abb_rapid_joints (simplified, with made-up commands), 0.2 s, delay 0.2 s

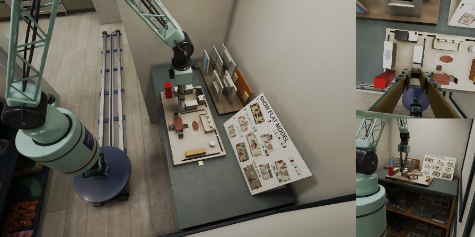R joints -1 34 112 2 34 6, 728 19 158, 0 2 -100, -11 -99 -2, 25. Torso joints 176. Base. Camera 540 -605 949, 14 52 -84, 96 -28 -1
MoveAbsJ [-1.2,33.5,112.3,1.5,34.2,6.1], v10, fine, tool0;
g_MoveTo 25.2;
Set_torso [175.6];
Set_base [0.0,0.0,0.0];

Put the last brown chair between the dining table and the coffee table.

MoveAbsJ [6.5,35.1,112.4,-0.2,32.7,-1.3], v300, fine, tool0;
g_MoveTo 15.4;
Set_base [0.0,0.2,0.0];
